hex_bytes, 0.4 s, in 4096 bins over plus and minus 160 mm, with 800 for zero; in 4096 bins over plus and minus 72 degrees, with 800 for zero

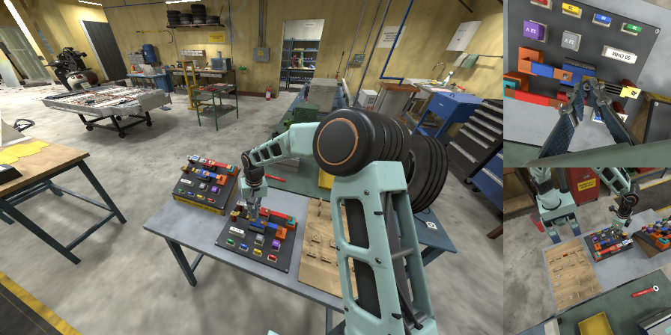R 8 589 469, 0 100 0, -99 0 -16, 12. Base. Camera 690, 0 59 81, 100 0 0

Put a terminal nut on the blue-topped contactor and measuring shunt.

8008018277FE80E7FFFFB800800800
